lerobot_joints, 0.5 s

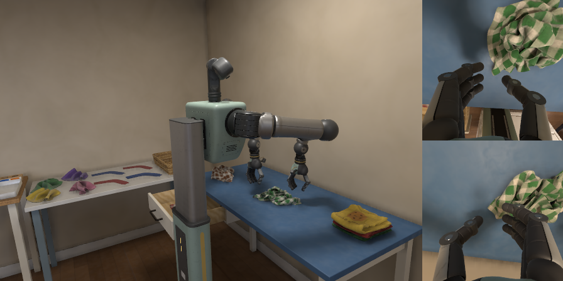R joints 83 29 -100 95 -73 -7 45, 518 -114 952, 1 6 -100, -34 94 5, 35, tips 0 -27 145, 23 25 147, 0 25 147, -23 25 147. L joints 98 31 -125 119 -55 -8 -93, 410 128 944, -1 -7 -100, 6 -100 7, 33, tips 0 26 145, 23 -24 147, 0 -24 147, -23 -24 147. Torso joints 862. Base. Camera -647 -1148 1559, 49 84 -21, 86 -51 -5
{"right_j1.pos": 82.7, "right_j2.pos": 28.9, "right_j3.pos": -100.1, "right_j4.pos": 94.9, "right_j5.pos": -73.4, "right_j6.pos": -6.8, "right_j7.pos": 45.4, "right_grip.pos": 28, "right_thumb_x.pos": 0.0, "right_thumb_y.pos": -27.1, "right_thumb_z.pos": 145.1, "right_index_x.pos": 23.0, "right_index_y.pos": 25.5, "right_index_z.pos": 146.5, "right_middle_x.pos": 0.0, "right_middle_y.pos": 25.5, "right_middle_z.pos": 146.6, "right_ring_x.pos": -23.0, "right_ring_y.pos": 25.5, "right_ring_z.pos": 146.7, "left_j1.pos": 97.7, "left_j2.pos": 30.5, "left_j3.pos": -125.1, "left_j4.pos": 118.8, "left_j5.pos": -55.1, "left_j6.pos": -7.9, "left_j7.pos": -93.0, "left_grip.pos": 26, "left_thumb_x.pos": 0.0, "left_thumb_y.pos": 26.3, "left_thumb_z.pos": 144.7, "left_index_x.pos": 23.0, "left_index_y.pos": -24.5, "left_index_z.pos": 146.6, "left_middle_x.pos": 0.0, "left_middle_y.pos": -24.3, "left_middle_z.pos": 146.8, "left_ring_x.pos": -23.0, "left_ring_y.pos": -24.5, "left_ring_z.pos": 146.5, "t1.pos": 862.2, "forward.pos": 0.0, "left.pos": 0.0, "turn_left.pos": 0.0}

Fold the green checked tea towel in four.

{"right_j1.pos": 82.4, "right_j2.pos": 21.4, "right_j3.pos": -104.1, "right_j4.pos": 85.4, "right_j5.pos": -71.4, "right_j6.pos": -5.5, "right_j7.pos": 56.8, "right_grip.pos": 27, "right_thumb_x.pos": 0.0, "right_thumb_y.pos": -26.9, "right_thumb_z.pos": 145.2, "right_index_x.pos": 23.0, "right_index_y.pos": 26.0, "right_index_z.pos": 146.6, "right_middle_x.pos": 0.0, "right_middle_y.pos": 26.0, "right_middle_z.pos": 146.7, "right_ring_x.pos": -23.0, "right_ring_y.pos": 25.5, "right_ring_z.pos": 146.7, "left_j1.pos": 95.1, "left_j2.pos": 25.0, "left_j3.pos": -126.4, "left_j4.pos": 116.4, "left_j5.pos": -55.0, "left_j6.pos": -9.8, "left_j7.pos": -108.6, "left_grip.pos": 26, "left_thumb_x.pos": 0.0, "left_thumb_y.pos": 26.9, "left_thumb_z.pos": 144.8, "left_index_x.pos": 23.0, "left_index_y.pos": -24.3, "left_index_z.pos": 146.7, "left_middle_x.pos": 0.0, "left_middle_y.pos": -24.2, "left_middle_z.pos": 146.8, "left_ring_x.pos": -23.0, "left_ring_y.pos": -25.1, "left_ring_z.pos": 146.6, "t1.pos": 861.8, "forward.pos": 0.0, "left.pos": 0.0, "turn_left.pos": 0.0}
